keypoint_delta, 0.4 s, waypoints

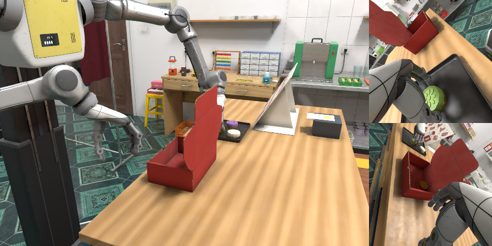R -189 348 699, 9 98 -15, 86 0 51, 71, tips 11 7 134, 25 95 136, 6 94 135, -11 95 131. L 148 488 1233, 18 98 -4, 24 -1 97, 56, tips 13 -15 134, 25 -86 135, 7 -87 135, -12 -86 131. Base. Camera 1366, -1 35 94, 100 1 0

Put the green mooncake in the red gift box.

R500500500496500498504500502t500501500i500500500m500500500r500500500 L500500500496500482504500518t501486498i500507499m500504499r500503500 B500500500
